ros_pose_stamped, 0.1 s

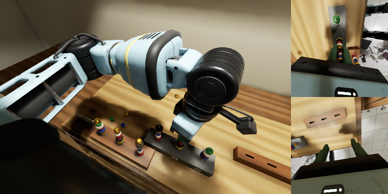R 389 -318 962, -1 0 -100, -1 -100 0, 70. L 390 8 936, 1 0 -100, -95 32 0, 17. Base. Camera 199 35 1268, 61 30 -74, 45 -90 0
right_pose: {position: {x: 0.3891, y: -0.3184, z: 0.9617}, orientation: {x: -1.000, y: 0.007, z: 0.003, w: 0.002}}
right_gripper: {position: 0.0704}
left_pose: {position: {x: 0.3897, y: 0.0077, z: 0.9364}, orientation: {x: -0.584, y: 0.812, z: -0.001, w: 0.002}}
left_gripper: {position: 0.0166}
base: {forward: 0.0000, left: 0.0000, turn_left: 0.000}

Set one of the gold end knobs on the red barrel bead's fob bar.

right_pose: {position: {x: 0.3893, y: -0.3183, z: 0.9618}, orientation: {x: -1.000, y: 0.006, z: 0.003, w: 0.002}}
left_pose: {position: {x: 0.3907, y: 0.0082, z: 0.9354}, orientation: {x: -0.362, y: 0.932, z: -0.002, w: 0.002}}
left_gripper: {position: 0.0000}
base: {forward: 0.0002, left: 0.0000, turn_left: 0.000}
